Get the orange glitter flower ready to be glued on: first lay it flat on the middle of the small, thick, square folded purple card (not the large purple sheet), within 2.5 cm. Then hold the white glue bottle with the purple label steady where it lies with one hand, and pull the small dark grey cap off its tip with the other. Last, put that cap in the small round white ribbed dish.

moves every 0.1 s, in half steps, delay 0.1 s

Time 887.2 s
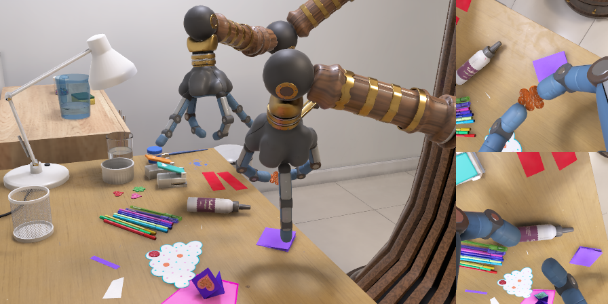C520 R491594537508599487564485425039t500470663i644500660m500530663r357500660e543542632 L529596476504588548600494503024t500521663i639500662m500478662r361500662e629551446

R493510523519494512500 L505528515471518508500
R497506516513496508500 L507528514471516508500
R499502509 L509530514471516508500
L507530514471518508500
L507530514470518506500e494496500
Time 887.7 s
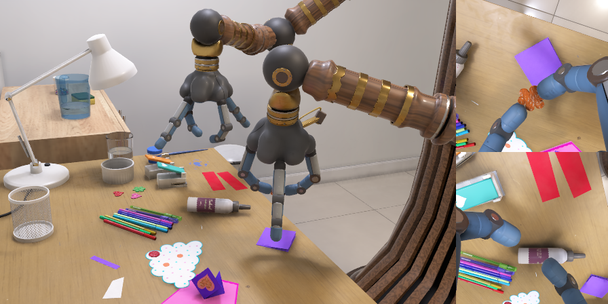C520 R489597542500600500567500426039t500470663i644500660m500530663r357500660e541540632 L530605478503598521599499487024t500521663i639500662m500478662r361500662e630552448

L507538514472516505500e494498502
L506556511477512506500e501508510
L505564509485508505500e503512514
R502498499 L503554503494504502500
L502536499
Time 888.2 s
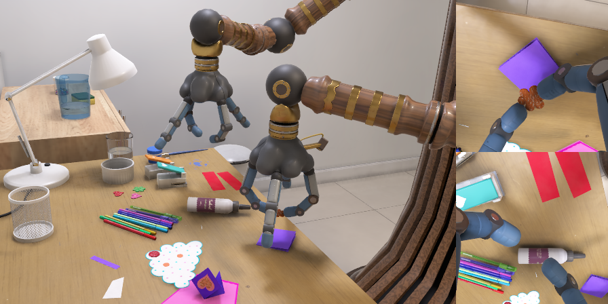C520 R489597542500600500567500426039t500470663i644500660m500530663r357500660e541540632 L531619480500600500597500475024t500521663i639500662m500478662r361500662e631554450

L503516501
hold
hold
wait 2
R502500499 L502498499
hold
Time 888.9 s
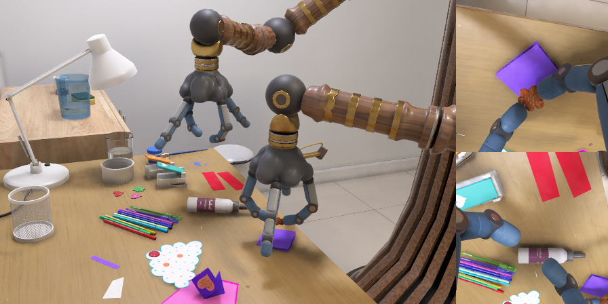C520 R489597542500600500567500426039t500470663i644500660m500530663r357500660e541540632 L531622480500600500597500475024t500521663i639500662m500478662r361500662e631555451

R504500499
hold
R502498499
hold
L502506499
L502518499
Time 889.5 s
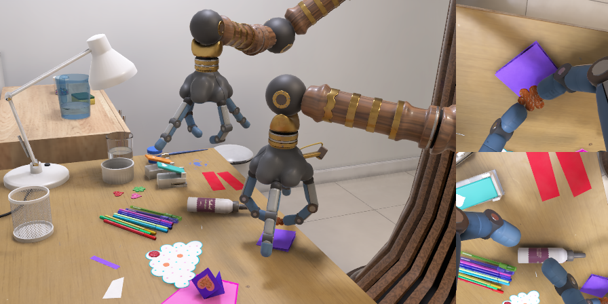C520 R489597542500600500567500426039t500470663i644500660m500530663r357500660e541540631 L531623480500600500597500475024t500521663i639500662m500478662r361500662e631555451

L503526501
L501530504
L501530502
L500528500
L503520501t500505500i501500500m500496500r499500500
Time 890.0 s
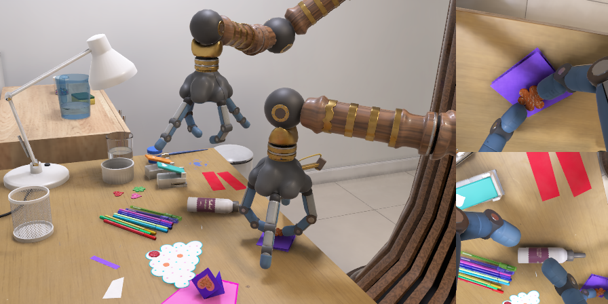C520 R489597542500600500567500426039t500470663i644500660m500530663r357500660e541540631 L531630480500600500597500475024t500521663i639500662m500478662r361500662e632556453

L503510501t500507500i504500498m500494500r496500498
Li505500497r495500497
Li504500497m500496501r496500497
Li502500498r498500498
hold
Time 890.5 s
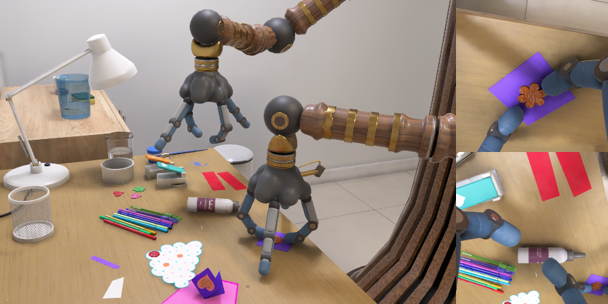C520 R489597542500600500567500426039t500470663i644500660m500530663r357500660e541540631 L531633480500600500597500475037t500528663i644500659m500472662r356500659e632557454

Li502500498r498500498
Li503500497r497500497
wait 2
L503476501r496500496
L501450502i504500496
L496428506e481478481
L492418513e470472481
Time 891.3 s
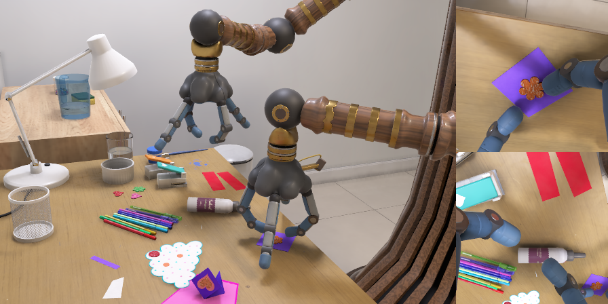C520 R489597542500600500567500426039t500470663i644500660m500530663r357500660e541540631 L531628480500600500597500475037t500528663i643500660m500472663r357500660e632556453

L489428512
L491448510
L496472506
hold
hold
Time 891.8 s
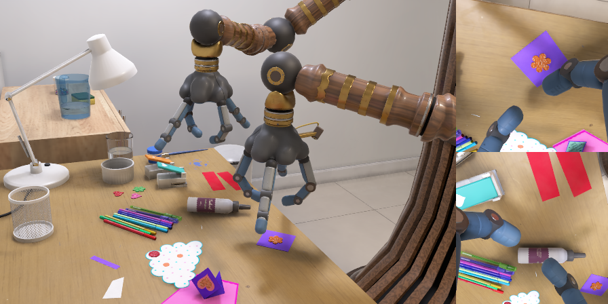C520 R489597542500600500567500426039t500470663i644500660m500530663r357500660e541540631 L528612483500600500597500475037t500528663i643500660m500472663r357500660e627552450

hold
Lt500504503i502500498m500496503r498500498
Lt500521513i494500505m500479513r506500505
Lt500544519i481500513m500450520r519500513
Lt500565514i471500516m500431513r529500516
Lt500558504i475500512m500445504r525500512
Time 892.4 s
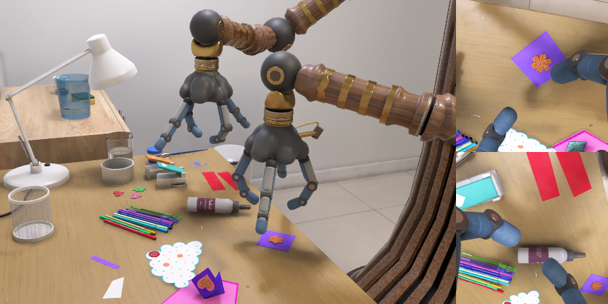C520 R489597542500600500567500426039t500470663i644500660m500530663r357500660e541540631 L528612483500600500597500475078t500549676i635500667m500452676r365500667e627552450

Lt500539497m500463496
Li495500501r505500501
hold
Lt500501499
Rt500498501i503500497m500502501
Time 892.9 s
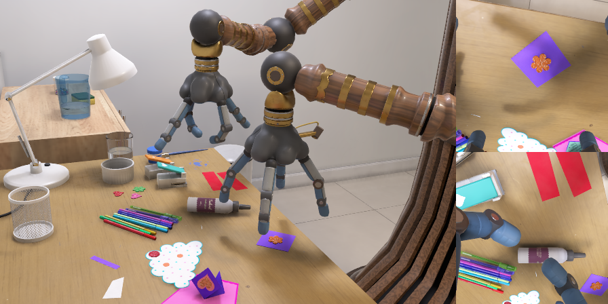C520 R489597542500600500567500426039t500470663i644500660m500530663r357500660e541540631 L528612483500600500597500475195t500610679i610500679m500391679r390500679e627552450

Rt500485510i496500503m500516510r503500502
Rt500463517i483500512m500544519r516500511
Rt500441516i472500516m500560516r527500516
Rt500438506i474500512m500558506r526500512
Rt500456498i483500506m500543497r517500506
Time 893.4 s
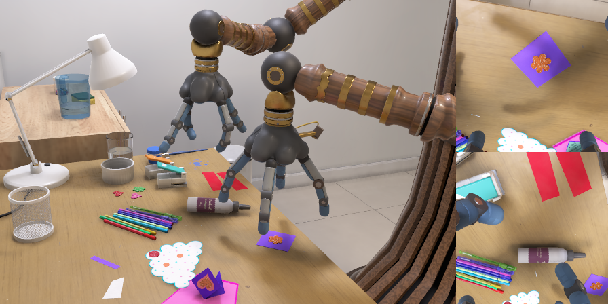C520 R489597542500600500567500426113t500435680i626500673m500567682r373500673e541540631 L528612483500600500597500475195t500610679i610500679m500391679r390500679e627552450

hold
Rt500493498
hold
hold
Rt500510500i495500500m500495500r505500500 L504492507498504507500t500494500i495500500m500505500r505500500
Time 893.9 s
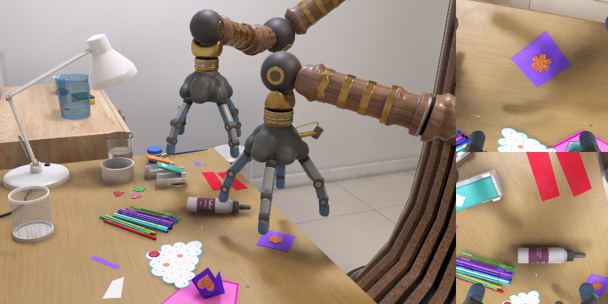C520 R489597542500600500567500426195t500390679i610500679m500610679r390500679e541540631 L528612483500600500597500475195t500610679i610500679m500391679r390500679e627552450

Rt500513500i489500500m500489500r511500500 L509484514496508514500t500489500i489500500m500510500r511500500
Rt500512500i488500500m500488500r512500500 L513476521494510521500t500488500i488500500m500511500r512500500
Rt500507500i489500500m500489500r511500500 L513472525494512525500t500491500i489500500m500510500r511500500
Rt500505500i489500500m500489500r511500500 L514470529493514530500t500494500i489500500m500510500r511500500
Rt500504500i489500500m500489500r512500500 L515470531491516530500t500495500i489500500m500510500r511500500e549516496
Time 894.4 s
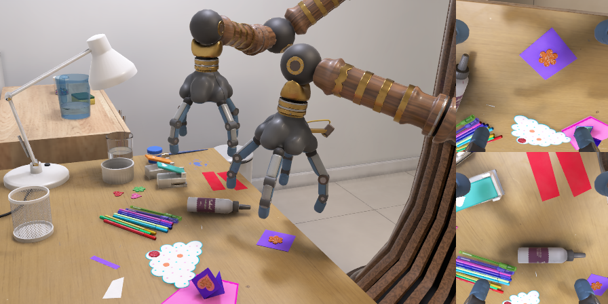C520 R489597542500600500567500426172t500404679i597500679m500597679r403500679e541540631 L529607487485599497594513468174t500597679i597500679m500403679r403500679e635556450

Rt500505500i489500500m500489500r512500500 L514470529491516530500t500495500i489500500m500510500r511500500
Rt500507500i488500500m500489500r512500500 L514470529493516530500t500494500i489500500m500510500r511500500
Rt500508500i488500500m500489500r512500500 L514470529493514530500t500493500i489500500m500510500r511500500
R502496499t500508500i488500500m500489500r512500500 L512472530493514530500t500492500i489500500m500511500r511500500
R502490487t500508500i488500500m500489500r512500500 L510476528493516530500t500491500i489500500m500511500r511500500
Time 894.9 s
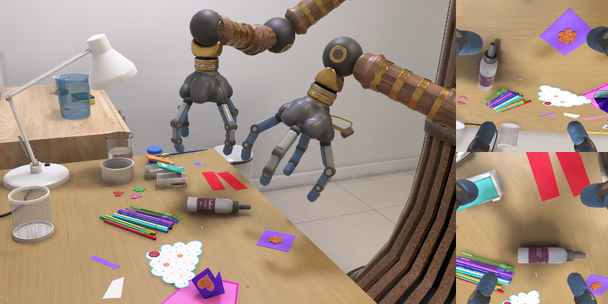C520 R489597542500600500567500426144t500415679i578500679m500578679r423500679e541540631 L532597496453588494578539451147t500586679i579500679m500419679r421500679e654561449

R500482470501500502500t500509500i488500500m500488500r512500500 L509480526493516530500t500491500i488500500m500511500r512500500
R501476460t500509500i488500500m500488500r512500500 L507484527493516530500t500491500i488500500m500511500r512500500
R500474456499500503500t500509500i488500500m500488500r512500500 L505486526493516530500t500491500i488500500m500512500r512500500
R499472454499500503500t500510500i488500500m500488500r512500500 L505488526493514530500t500492500i488500500m500512500r512500500
R501472453t500512500i488500500m500488500r512500500 L503488528493514530500t500489500i488500500m500512500r512500500
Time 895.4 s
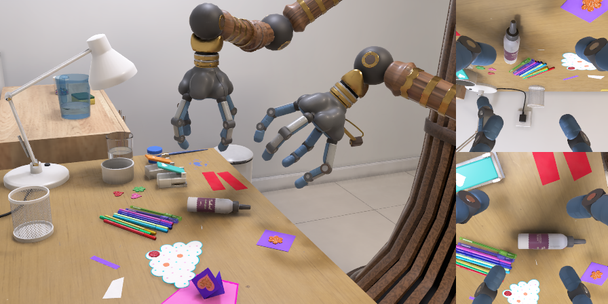C520 R488592532499600500567501426113t500429679i560500679m500561679r440500679e537535622 L532592504429571497556554437117t500572679i562500679m500436679r438500679e666559445

R500472456501500502500t500512500i488500500m500487500r511500500 L503488528493516530500t500488500i487500500m500513500r513500500
R500472456t500512500i495500500m500494500r505500500 L504490524495516527500t500488500i487500500m500513500r513500500
R502472455499500503500t500512500i495500500m500494500r504500500 L502492518496512520500t500488500i487500500m500513500r513500500
R500472456t500512500i498500500 L503494514496508514500t500487500i487500500m500514500r513500500
R500476462t500509497i483500495m500483495r517500495 L503496509499504509500t500487500i487500500m500514500r513500500
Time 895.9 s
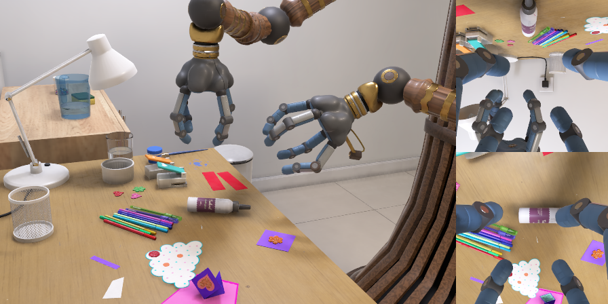C520 R488585520498600500567502426084t500445679i549500679m500549679r451500679e534530613 L532589510415553503535561429084t500556679i545500679m500453680r455500679e673558443

R500482470t500501500i499500500m500499500r501500500 Lt500487499i487500499m500514499r513500499
R500488483499500503500t500501500 L501500502500500500500t500487499i487500499m500514499r513500499
Lt500488500i494500499m500507499r506500499
Lt500489501i495500500m500506500r505500500
Lt500489500
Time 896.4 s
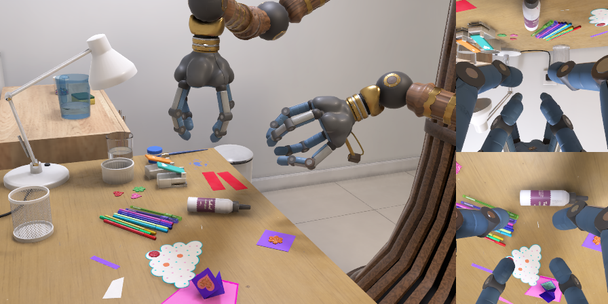C520 R488581513497600500567502426073t500453678i545500679m500545679r455500679e532527607 L532589511413550504532561428044t500536678i527500679m500472679r473500679e674558443

Lt500492496i485500494m500516494r515500494
Lt500498500i499500500m500502500r501500500
R501498504 Lt500495498i494500497m500507497r506500497
Lt500484492i481500488m500520488r519500488
Lt500499501i504500502m500495502r496500502
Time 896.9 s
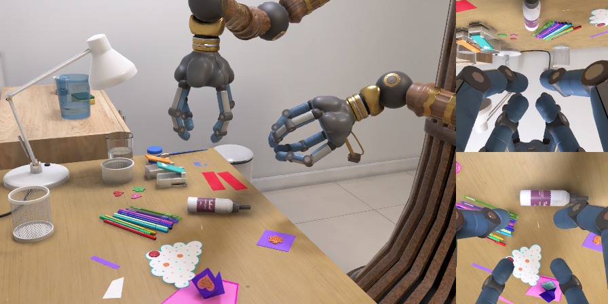C520 R488581513496600500567502426073t500453678i546500679m500546679r454500679e533527607 L532589511413550504532561428026t500526678i521500677m500480677r479500677e674558443

hold
hold
hold
R501502502 L503502503
R501512502e495504498 L503512503e496514501
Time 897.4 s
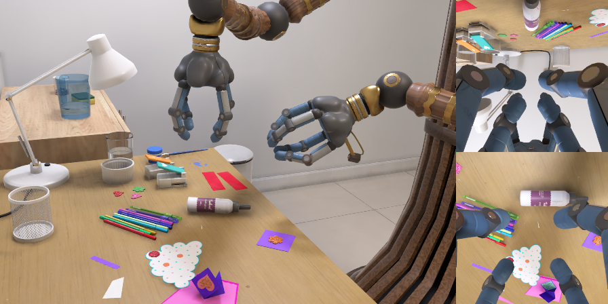C520 R488581513496600500567502426073t500453678i546500679m500546679r454500679e533527607 L532589511413550504532561428029t500524679i524500679m500476679r476500679e674558443

R501526502e495520498 L501526502e496530499
R501538504e499536496 L501538502e496540499
R501548502e501542496 L501548502e498542501
R503546501e501540496 L503546501e499542503
R503538501e501538496 L503540501e498540501
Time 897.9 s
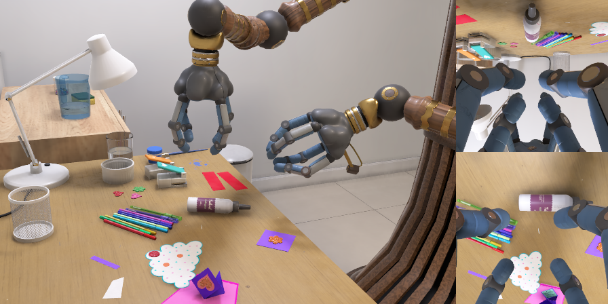C520 R488590513497600500567502426073t500453678i546500679m500546679r454500679e532535608 L532598511413550504532561428030t500524679i524500679m500475679r476500679e674566443

R503534501e499536496 L501536502e496538499
R501536502e499536496 L501536502e496540499
R501540502e501538496 L501538502e498540501
R501538502e501538496 L501538502e498538501
R503534501e499536496 L503536501e497538499
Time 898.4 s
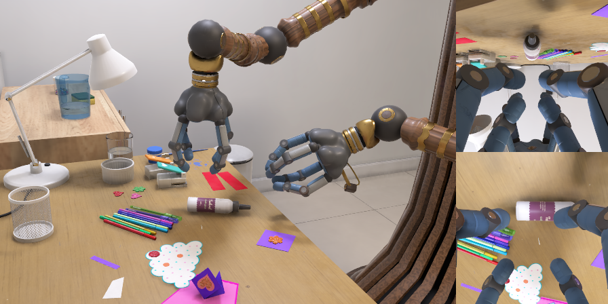C520 R488603513497600500567502426073t500453678i546500679m500546679r454500679e532548608 L532610511413550504532561428030t500524679i524500679m500475679r476500679e675579443

R503534501e499536496 L503536501e497540499
R501536502e499536496 L501536502e496540499
R501530502e496534495 L501528502e495538498
R501516502e496524495 L503516501e495530498
hold
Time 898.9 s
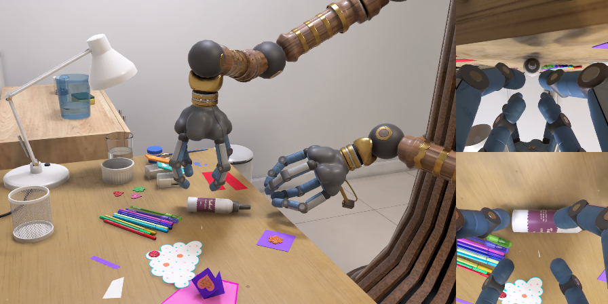C520 R488612513497600500567502426073t500453678i546500679m500546679r454500679e532556608 L532619511413550504532561428030t500524679i524500679m500475679r476500679e674588443

hold
R503498503
hold
hold
R513514500 L486506503
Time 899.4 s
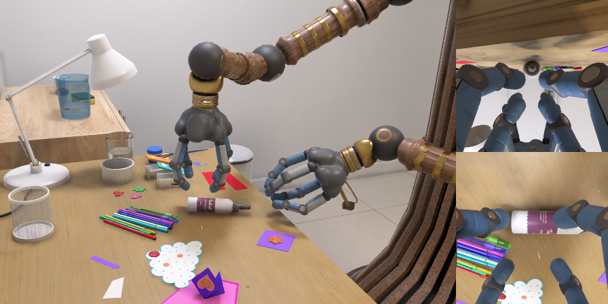C520 R488612513496600500567502426073t500453678i546500679m500546679r454500679e532558608 L532620511413550504532561428030t500524679i524500679m500475679r476500679e674589443

R523526499 L473510503499500498500
R521534499502498499500 L471510501499500496500
R515536499 L475510500
R510536499499500498500 L485506501
R504536501
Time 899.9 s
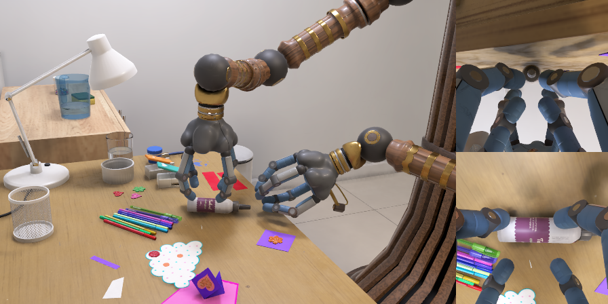C520 R492619513497600501568503426073t500453678i546500679m500546679r454500679e534561608 L526622511414551504533560427030t500524679i524500679m500475679r476500679e669591444

R501532502 L503498501502500499500
R501528502
R501516502
hold
hold
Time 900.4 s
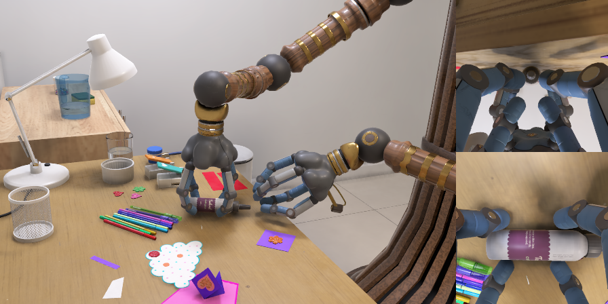C520 R492628513498600500567502426073t500453678i546500679m500546679r454500679e537564607 L525623511414552504533561428030t500524679i524500679m500475679r476500679e668591444

Rt500504501i495500500m500494500r505500500
hold
Rt500504500i495500500r505500500
Rt500506500i495500500m500494500r505500500
Rt500506500i495500500m500494500r505500500
Rt500505500i495500500m500494500r505500500
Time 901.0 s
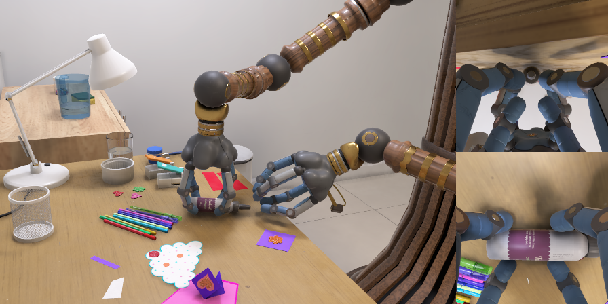C520 R492628513498600500567502426062t500458679i541500679m500540679r459500679e537564607 L525623511414552504533561428030t500524679i524500679m500475679r476500679e668591444

Rt500506500i495500500m500494500r505500500
Rt500501500i499500500m500499500r505500500
Rt500505498i492501497m500492497r507500497
Rt500513493i479501490m500479489r520499490
Rt500522489i468501483m500467482r531499483 L501498502
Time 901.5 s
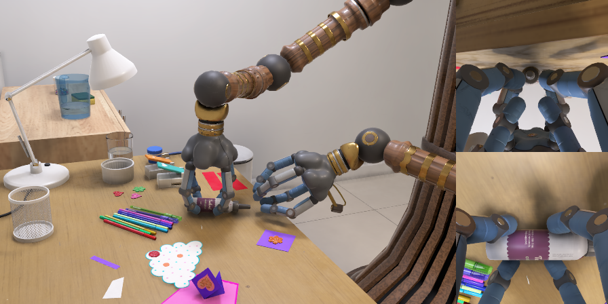C520 R492628513498600500567502426048t500465678i535499678m499533678r466502678e537564607 L525623511414552504533561428030t500524679i524500679m500475679r476500679e668591444

Rt500523488i467502482m502467481r532498482
Ri472505485m506472485r529494485
Ri475509486m509474486r525490486
Ri475510487r525488487
Ri475511487m509474486r525487487
hold
R499496503499500498500i475513486m511474486r525485486
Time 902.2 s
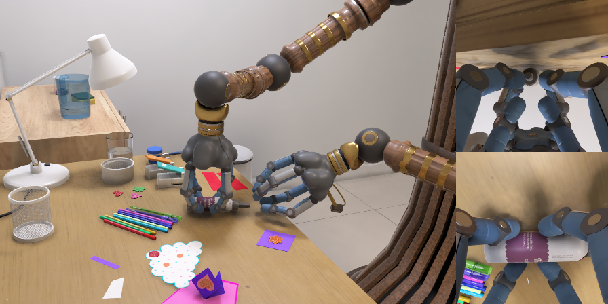C520 R492628512498600500567502426040t500468677i529494676m495528676r471506676e537564607 L525623511414552504533561428030t500524679i524500679m500475679r476500679e668591444

R497494503499500492500
R496492501499500485500i475514486m512474486r525483486
R496492501499500484500
R496492501500500487500i474516485m513474485r525482485
Rr525481485
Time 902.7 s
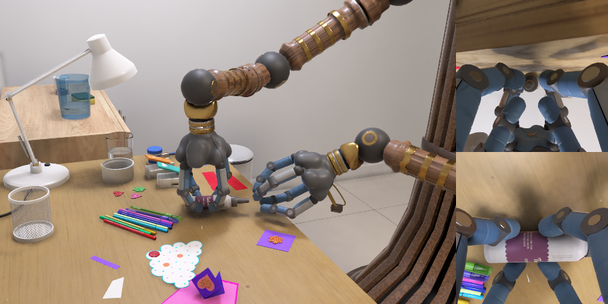C520 R491626513509600500567494426040t500468677i529495676m495528676r470505676e535561604 L525623511415552504533561428030t500524679i524500679m500475679r476500679e668591445

R501496502
Rt499521489i474517485m515475485r525479485
hold
Rt499520489i474519484m516475485r525478485 L497498503498498501500
L488500508498492501500
L483500512500490500500
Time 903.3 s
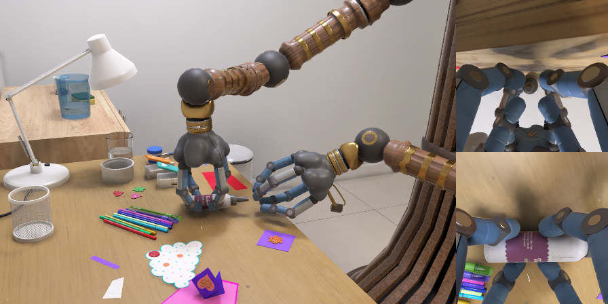C520 R491626513509600500567494426040t500468677i529495676m495528676r470505676e535561604 L525623511414552504533561428030t500524679i524500679m500475679r476500679e668591445

Rt499521489i474520484m517475485 L479498512500490500500
L477500508
Rt499521489i474521484m518474485 L479502505501496502500
L479502501
Rt499521489m519474484 L479502501
